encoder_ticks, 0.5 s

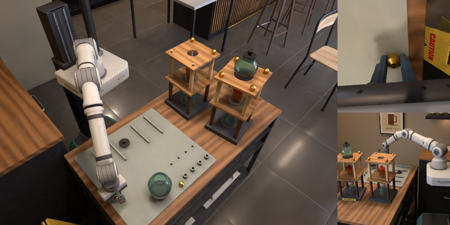R joints 35 70 55 0 55 -25, 644 -409 29, 0 0 -100, -17 -98 0, 23. Torso joints 544. Camera 1094 -644 1082, -40 55 -73, 79 61 2
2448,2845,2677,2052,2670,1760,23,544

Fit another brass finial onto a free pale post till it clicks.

2426,2730,2802,2052,2660,1782,0,545
